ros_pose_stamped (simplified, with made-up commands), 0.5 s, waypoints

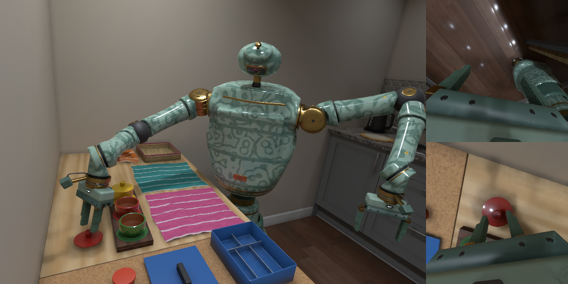R 641 -340 54, 22 -5 -97, -24 -97 0, 39. L 286 497 76, 0 0 -100, 0 -100 0, 110. Base. Camera 1156 176 537, -92 -29 -28, -33 94 10
right_pose: {position: {x: 0.6410, y: -0.3402, z: 0.0545}, orientation: {x: 0.986, y: -0.119, z: 0.114, w: 0.014}}
right_gripper: {position: 0.0394}
left_pose: {position: {x: 0.2862, y: 0.4972, z: 0.0762}, orientation: {x: 1.000, y: 0.000, z: 0.000, w: 0.000}}
left_gripper: {position: 0.1100}
base: {forward: 0.0000, left: 0.0000, turn_left: 0.000}

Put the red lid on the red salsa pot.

right_pose: {position: {x: 0.6455, y: -0.3420, z: 0.0313}, orientation: {x: 0.986, y: -0.121, z: 0.114, w: 0.014}}
right_gripper: {position: 0.0364}
left_pose: {position: {x: 0.2861, y: 0.4966, z: 0.0765}, orientation: {x: 1.000, y: 0.000, z: 0.000, w: 0.000}}
